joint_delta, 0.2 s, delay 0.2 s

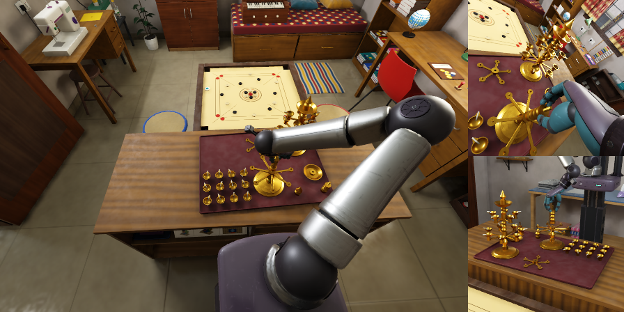R joints 49 60 61 120 70 -71 -52, 488 -76 1007, 0 0 -100, 60 -80 0, 20, tips 15 29 124, 24 63 125, 6 64 126, -10 43 56, -22 41 51. Torso joints 837. Base. Head -6 54. Camera 15 145 1713, 58 -6 -81, -10 -100 0

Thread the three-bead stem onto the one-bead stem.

R501500500501500502499485t502520494i498489496m500489496r500500500l500500500 B500500500 E500500
